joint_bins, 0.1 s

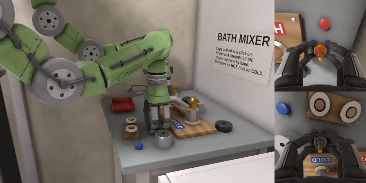R joints -26 -24 51 77 133 131 69, 391 -42 18, 0 1 -100, 0 100 1, 20, tips 19 -18 146, 18 18 146, -18 18 146, -18 -18 146. L joints 5 1 35 67 47 -130 -48, 516 234 18, 0 0 -100, -1 100 0, 21, tips 19 19 146, 18 -18 146, -18 -17 146, -18 17 146. Torso joints 733. Base. Camera 178 -641 341, 24 92 -30, 97 -25 -2

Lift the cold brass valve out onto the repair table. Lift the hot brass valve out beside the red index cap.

128 128 128 128 128 128 128 69 128 128 128 128 128 128 128 128 128 128 129 128 128 128 128 128 128 128 128 69 128 127 128 128 128 128 128 128 128 128 127 128 128 128 128 128
